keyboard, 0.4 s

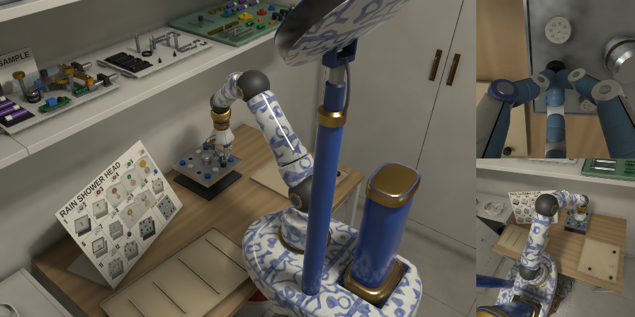R -77 999 1372, 0 100 0, -39 0 92, 0, tips 0 -7 147, 6 4 147, -7 4 147. Base. Camera 1118, -1 59 81, 100 2 0

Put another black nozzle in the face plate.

> d63 r19 w5 e9 z33 thumb 0 -17 1 index 17 9 1 middle -16 9 1
